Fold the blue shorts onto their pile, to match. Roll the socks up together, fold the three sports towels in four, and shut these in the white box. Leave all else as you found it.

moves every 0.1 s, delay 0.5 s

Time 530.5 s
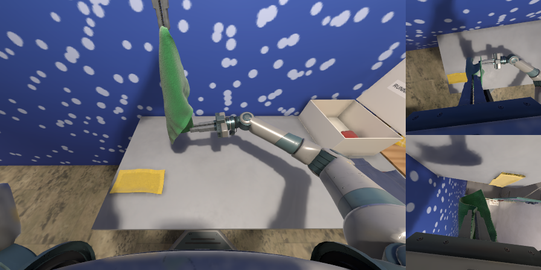C549 R484622367401517499501500400010e613609309 L473524371500600500600500501004e415486316 E500549

hold
hold
hold
hold
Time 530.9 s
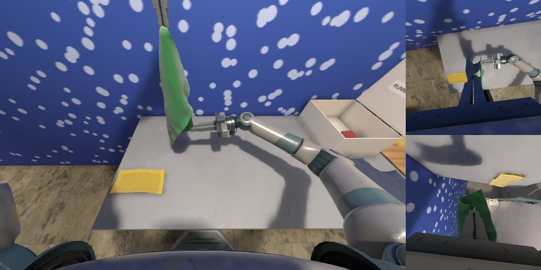C549 R484622367401517499501500400004e613610309 L473524371500600500600500501004e415486316 E500549

hold
hold
hold
hold
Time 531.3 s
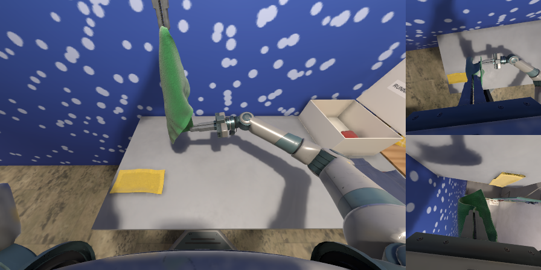C549 R484622367401517499501500400004e613610309 L473524371500600500600500501004e415486316 E500549

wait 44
R505496505500499497500 L499500491
R511494511501498495500 L499502484
R517491519501496492500 L499502475
R520491522501495491500 L500503471
R522489524501494490500 L500503468e484497491
R524489522501494489500 L500505469e485497490
R526488517501494488500 L500505471
R528488512501494488500e500467516 L500506474
R529489506502495488500e505468511 L500506478
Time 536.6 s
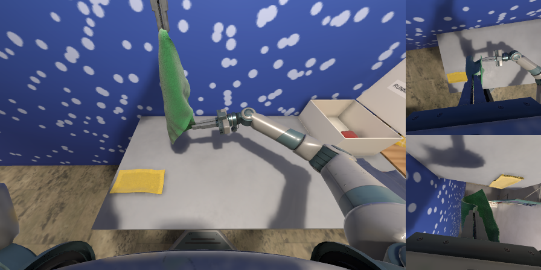C549 R490620373403525495505500400004e613603314 L473525364500600500600500501004e410486314 E500549

R530489502502496489500e509471506 L500508482
R532489498502497488500e512474502 L499510485
R534488497502497488500e514472500 L500512486
R537487497503497488500 L500514487
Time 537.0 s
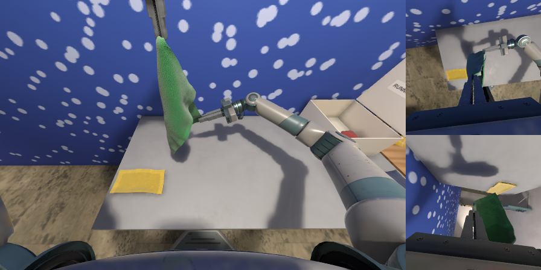C549 R497616380407536489512500401004e612592320 L473527355500600500600500501004e404484310 E500549

R538487496503497488500 L500515488
R540487496503497488500 L499517489
R540488495503497488500 L499518490
R539488495502497488500 L499519490e493506502
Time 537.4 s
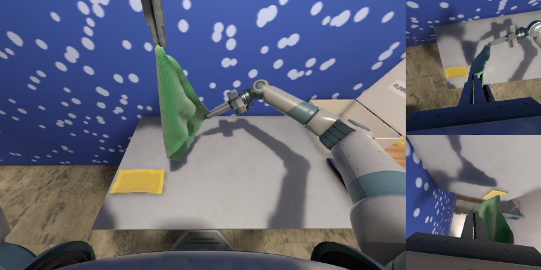C549 R509613381414549486517500401004e617581321 L473530349500600500600500501004e401485309 E500549

R538487495502497487500 L500519490e494506502
R536487494502497487500 L499519490e494506502
R535487493503497487500 L499520490e494508503
R532488493503497487500 L499520490
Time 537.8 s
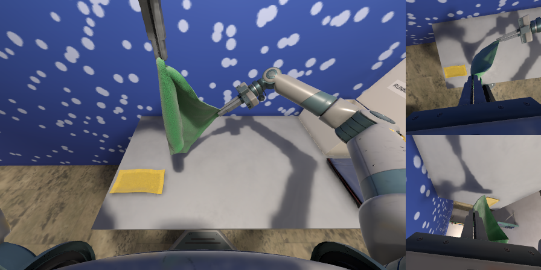C549 R523608380423562485520501402004e623572319 L473536345500600500600500501004e398487309 E500549

R529488493503497487500 L500521490
R526488491502500488500e506478497 L500521490
R524488487502503487500 L500522490
R523488480502505487500 L500523489
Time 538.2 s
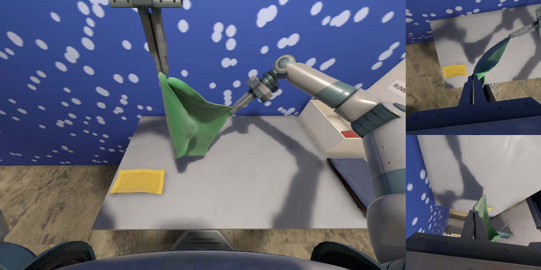C549 R538604378435575484524501403004e628564317 L473545342500600500600500501004e395488309 E500549

R522487475502505486500 L500525489e496509505
R522488469502505486500 L501526489e497509505
R522487465502505486500 L501528490e498509506
R522488460502506486500 L501529489
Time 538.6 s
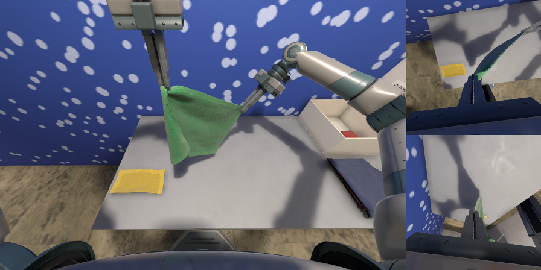C549 R547600376446583486525500403004e632556314 L474552339500600500600500501004e394491311 E500549

R520487458501506486500 L502529489
R519488456501506486500 L501529490
R518488456501505486500 L502528491
R517488457501505487500e510484485 L501527491500501499500e501510507
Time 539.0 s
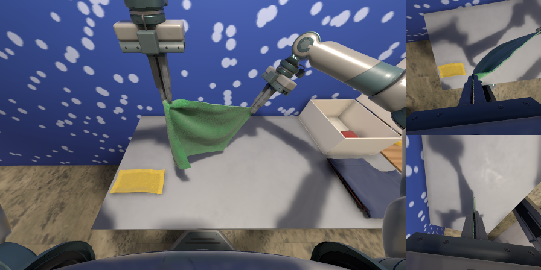C549 R556596367461592492518499402004e638549308 L474561336500600500600500502004e392494312 E500549

R516488458501505488500 L502525491
R515489461501505489500 L501522492
R513490464500504489500 L501520492
R511492470500503491500 L501518494
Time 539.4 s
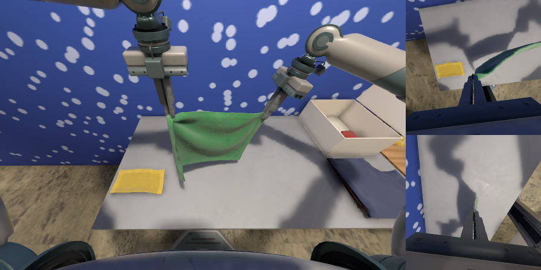C549 R564592350479598497510499400004e644544301 L475573332499600500600501502004e392498315 E500549

R509493476500503493500 L500515495
R506495485500502495500 L500509496
R502497492
hold
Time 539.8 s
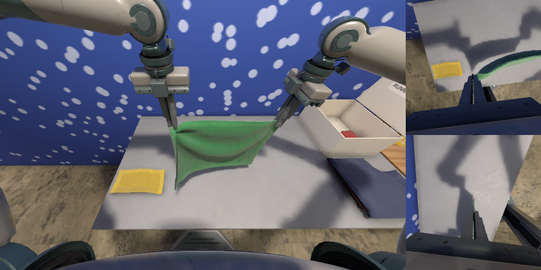C549 R569588338491600500504500400004e647539296 L476581330500600500600500501004e393501317 E500549

hold
R499499499
hold
hold
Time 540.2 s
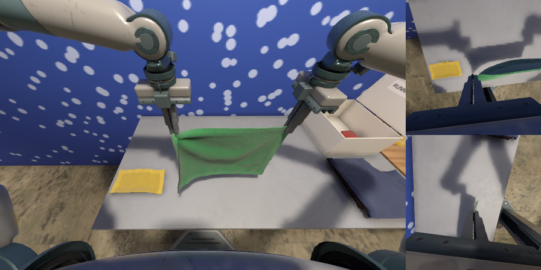C549 R573587330500600501501501400004e648537294 L476586328500600500600500501004e393503319 E500549

L499499499
L499499500
hold
hold
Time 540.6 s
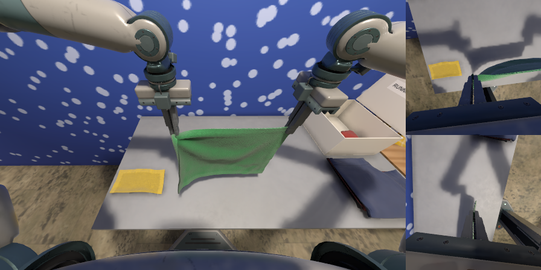C549 R573587330500600500501500400004e647537295 L476586328500600500600500501004e393503319 E500549

hold
hold
hold
hold
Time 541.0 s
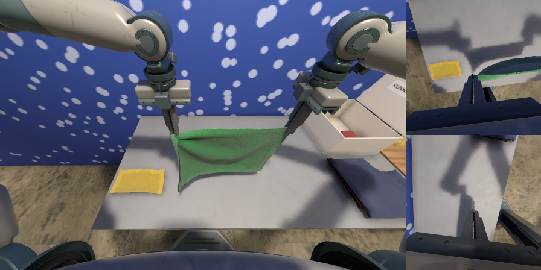C549 R573587330500600500501500400004e647537295 L476586328500600500600500501004e393503319 E500549

hold
hold
hold
hold
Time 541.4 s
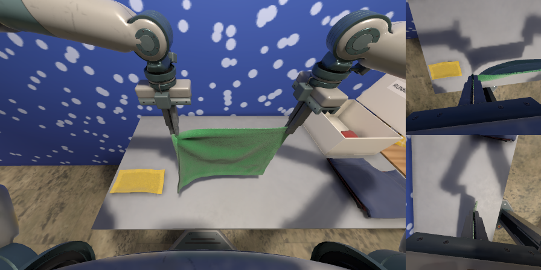C549 R573587330500600500501500400004e647537295 L476586329500600500600500501004e393503319 E500549

hold
hold
hold
hold
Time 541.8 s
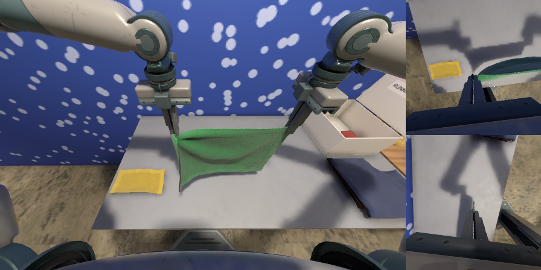C549 R573587330500600500501500400004e647537295 L476586329500600500600500501004e393503319 E500549

R500503491 L499503491
R501508483 L500508484
R502513475 L500513476e504499501
R503515473 L500515473
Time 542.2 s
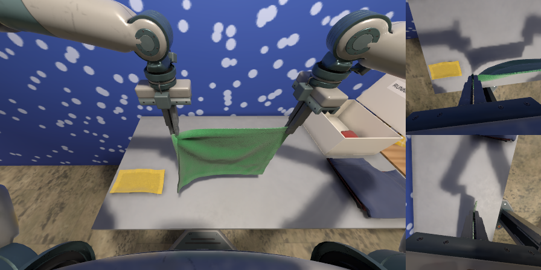C549 R573587330500600500501500400004e647537295 L476586329500600500600500501004e393503319 E500549

R503516475 L499516476
R501516481 L499517482
R500516493 L499517493
R499516504 L499516503
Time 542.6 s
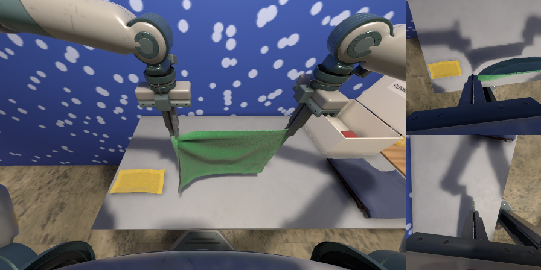C549 R573589326500600500501500400004e649538292 L476588325500600500600500501004e394503319 E500549

R499516513e498505505 L498516513
R499516519 L498516519
R499516523 L498516523
R499516525 L498517525
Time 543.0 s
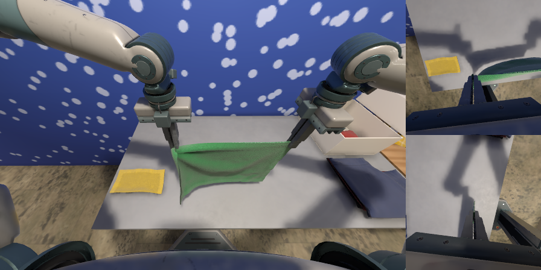C549 R574595319500600500501500400004e652541289 L476594318500600500600500501004e395504321 E500549

R499518526 L498519526e503515508
R499520526 L499521525
R499522526 L499522526
R499523526 L499523527
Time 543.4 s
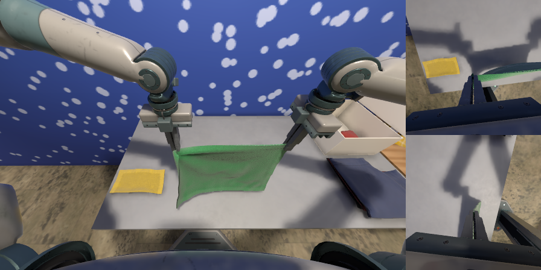C549 R574601324500600500501500400004e651544291 L476600323500600499600500501004e395509323 E500549

R499523527 L498524528501500500500
R499524527 L498525526
R499524526 L498524525
R499524524 L499523524e506516508
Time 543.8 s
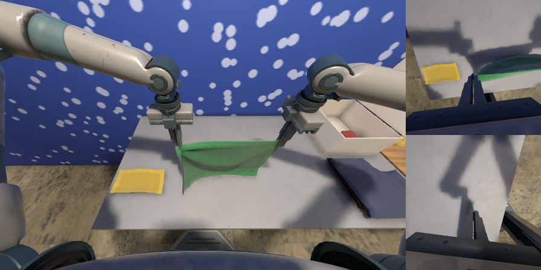C549 R574608333500600499501499400004e648547295 L476608333500600499600500501004e396515326 E500549

R499523523500500500500 L499523523
R499523522 L499524522
R499523522499500500500 L499524522
R499523522498500500500e487509515 L498524522
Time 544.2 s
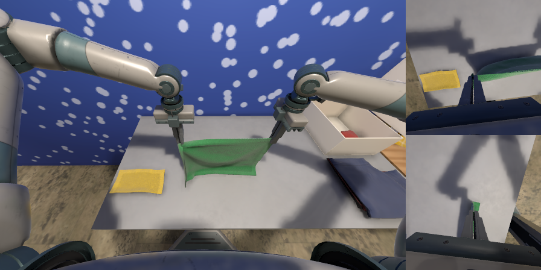C549 R574617343500600499501499400004e645552299 L476617342500600499600500501004e397522330 E500549

R499523522498500500500e486508515 L498524521
R499523521498500500500 L498524521
R500523520498500499500 L499523521
R499524520498500499500 L499524521
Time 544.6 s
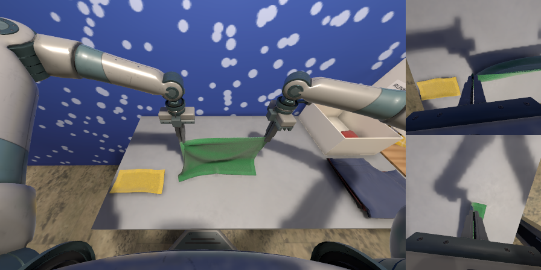C549 R573627353500600498501498400004e642556304 L476627352500600499600500501004e399529332 E500549

R499523521498500500500 L499523521
R499523521498500500500 L498524521
R499523521498500500500 L499523521
R499523521497500499500 L499523521
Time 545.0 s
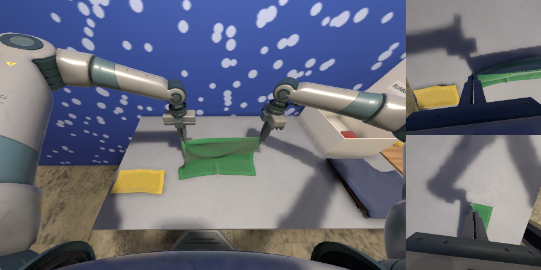C549 R573636360499600495501495400004e637561309 L476636359500600499600500501004e402536335 E500549

R499524522497500499500 L499524521
R499525523497500499500 L499525522e516520506
R500525524497500500500e474513518 L499526523
R500525523497500500500 L499525524
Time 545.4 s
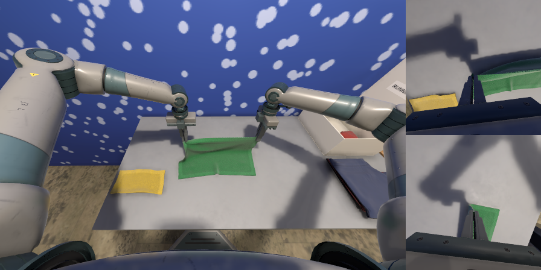C549 R573645368500600491501491400004e631565314 L476645367500600499600500501004e405543337 E500549

R499523523497500500500 L499523524
R499524521496500499500 L499524521
R499521520496500499500 L499522520
R499518518497500499500 L499519518
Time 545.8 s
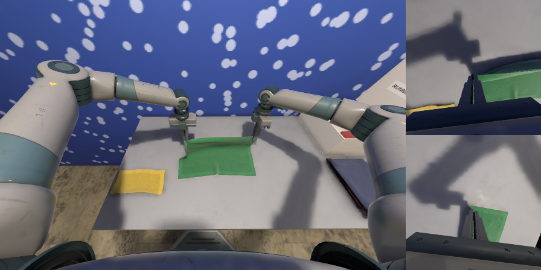C549 R573653376500599487501487401003e623570320 L476653375500600499600500501004e409549339 E500549

R499515515497500500500 L499516515
R500512513498500500500 L499513513
R500510511498500500500 L499512511
R500508510498500499500 L499510510
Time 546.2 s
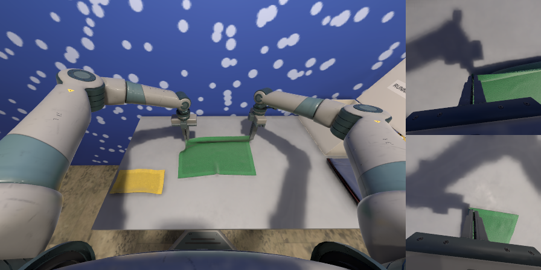C549 R573663385500598481501481402003e612574326 L476662384500600499600500501004e414557340 E500549

R499506508498500499500 L499509508
R499505507498500499500 L499506506
L499503504
hold
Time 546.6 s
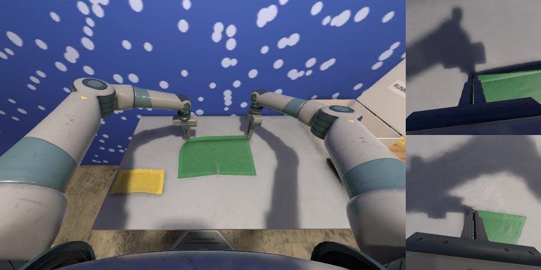C549 R573668391499597477501477403003e602578330 L476668390500600500600500501004e418563340 E500549

L499501500
hold
hold
R500499500500500500505 L499501499500500500510
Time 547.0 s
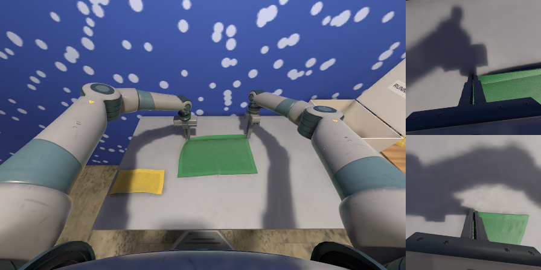C549 R573671394500597474501474403004e594580333 L476671393500600500600500501004e420565340 E500549

R500499501500500500511 L498500499500500500516
R499498501 L498500498
R499497501501500500508 L498498498501500500510
L498498498
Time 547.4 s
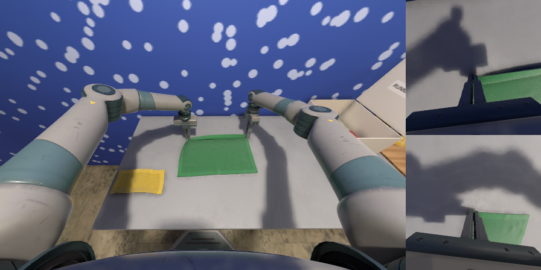C549 R573671395500597474501474403004e594580333 L476671394500600500600500501004e420566341 E500549

R500497501501500500507 L497498499500500500510
R500498501500500500500 L497498499
R499497502 L497498499
R499493503501500500500 L497494499
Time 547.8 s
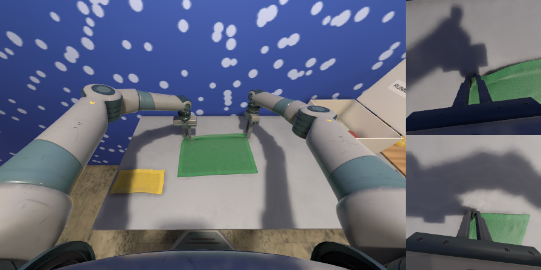C549 R573671395500597474501474403023e593580333 L475672393500600500600500501030e420566340 E500549

R499488504502500500503 L497488499
R500482506504500500500 L497481499e499487501
R499478507505500500500 L498476499e500485502
R500477507506500500500 L498474500
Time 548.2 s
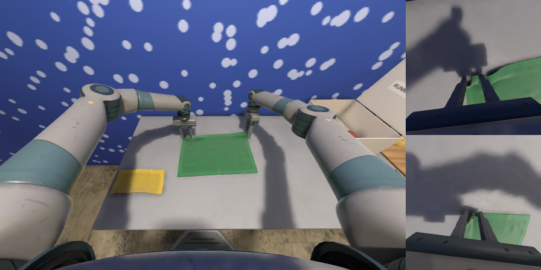C549 R573671396500597474501474403030e592580333 L474671393500600500600500501040e419565340 E500549

R499479505505500500500 L499477498500499500500
R498483497504500500500 L501482494500493500500
R496487488503500500503e519490494 L503487488500486500500
R495490481503500500500 L505490485500481500500
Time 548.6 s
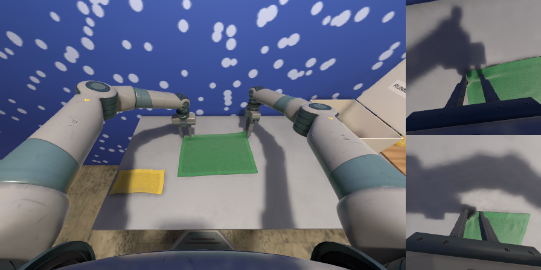C549 R573665399500598479501479402033e594577333 L473665394500600500600500501040e417561340 E500549

R495490479 L505491484500479500500
R495491479502500500500 L505491483500479500500
R495491481502500500500 L505491484500479500500
R494491481502500500500 L506491484500479500500
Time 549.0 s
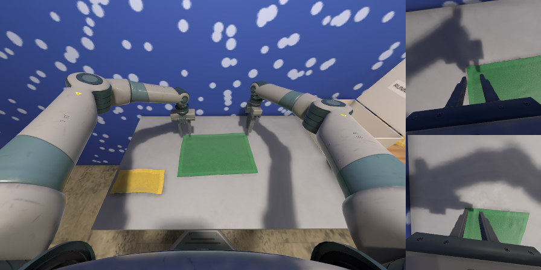C549 R573659399500599483501483401033e602573331 L474659392500600500600500509040e415556340 E500549

R494491481502500501500 L506491484499479500500e502491500
R494491480502500501503 L505491483499480500500e504489501
R494491480502500500500 L505491483500480500503
R495491480502500500500 L506491483500480500500
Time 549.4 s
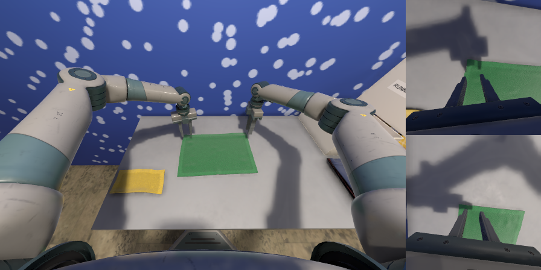C549 R571656392500599487501487401036e611570328 L476656387500600500594500534040e413553340 E500549

R495490481502500500500 L506491484500479500500
R494490481 L505491484500479500500
R494491481502500500500 L505492484500479500500
R494491481502500500500 L505491484500479500500
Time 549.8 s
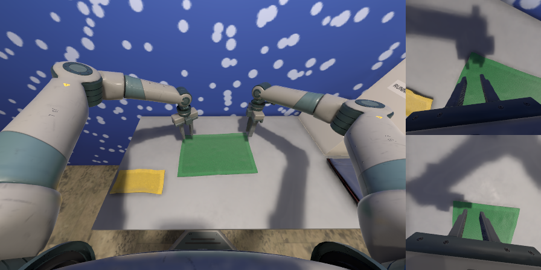C549 R569654386500599490501490401039e617568324 L478653381500600500582500557043e413548339 E500549

R494491480502500500503e509494494 L505491484499479500500e503491500
R495491480502500500500 L505491483499480500500
R495491481502500500500 L506491483500480500500
R495491481502500500500 L506491484500480500500
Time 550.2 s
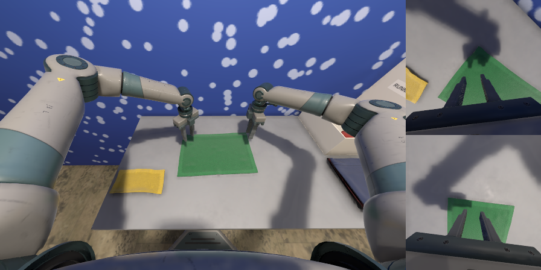C549 R567650379500600492501492400039e622567321 L480650376500600501564500577043e413544339 E500549

R494490481 L505491484500479500500
R494491481502500500500 L505491484500479500500
R494491481502500500500 L505491484500479500500
R494491481502500500503 L505491484500480500500e505491500
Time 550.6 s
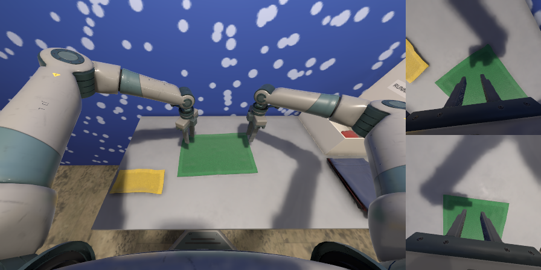C549 R565648372500600496501496400042e626565318 L482648370500600500542500591043e413541339 E500549

R494491481502500501500 L505492484500481500500e505492500
R496494487 L503494489500487500500e504494500
R498497493 L501497494
L500498498499498499500
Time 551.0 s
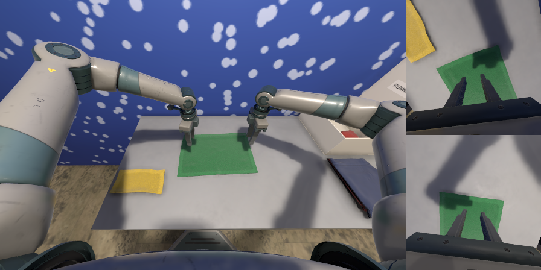C549 R564645366500600498501498400042e630564315 L484645365500600500517500598043e413538339 E500549

hold
hold
hold
hold
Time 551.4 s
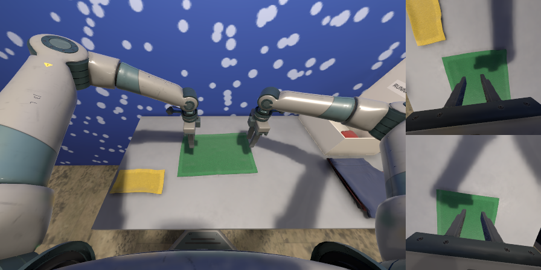C549 R562643362499600500501500400045e632563314 L486643361499600501500499600043e414535339 E500549

R497509502 L497510501
R495521506500499499500 L495522504501499500500
R493534511500498499500 L493534506500498500500
R492539514500498500500 L493540507500498500500e504527504
R492542514500498500500e482520511 L492542508500498500500
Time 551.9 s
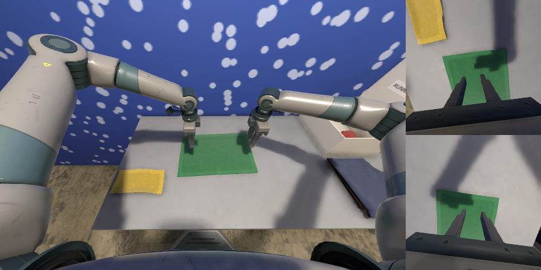C549 R562643361499600500501500400045e632563313 L486643361500600500499500600043e414535338 E500549

R493541513501498500500 L492541507501498500500
R494536509501498500500 L494536505501498500500
R495529507 L495530503
R496521503501499500500 L497522501
